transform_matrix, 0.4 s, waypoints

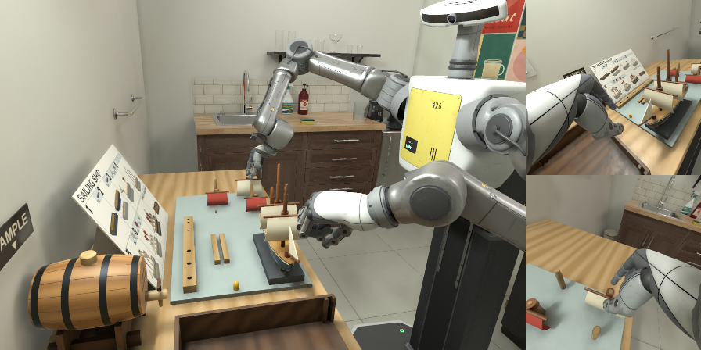R 575 -376 101, 37 2 -93, 7 -100 0, 21, tips 14 24 134, 16 75 135, 7 47 80, -11 44 71. L 531 310 219, 14 -45 -88, -88 35 -32, 18, tips 15 -27 135, 17 -75 136, 7 -47 80, -11 -43 71. Base. Camera 721 843 536, -15 -93 -34, -99 15 2
right matrix: 0.926 0.066 0.371 0.575 0.061 -0.998 0.024 -0.376 0.372 0.000 -0.928 0.101; gripper: 0.021; thumb: 0.014 0.024 0.134; index: 0.016 0.075 0.135; middle: 0.007 0.047 0.080; ring: -0.011 0.044 0.071
left matrix: -0.457 -0.878 0.143 0.531 -0.821 0.354 -0.447 0.310 0.342 -0.322 -0.883 0.219; gripper: 0.018; thumb: 0.015 -0.027 0.135; index: 0.017 -0.075 0.136; middle: 0.007 -0.047 0.080; ring: -0.011 -0.043 0.071
base: 0.000 0.000 0.000

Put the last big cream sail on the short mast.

right matrix: 0.926 0.065 0.371 0.576 0.061 -0.998 0.023 -0.376 0.372 0.001 -0.928 0.089; gripper: 0.014; thumb: 0.015 0.028 0.134; index: 0.017 0.069 0.135; middle: 0.006 0.048 0.080
left matrix: -0.457 -0.878 0.142 0.531 -0.821 0.354 -0.448 0.310 0.343 -0.321 -0.883 0.218
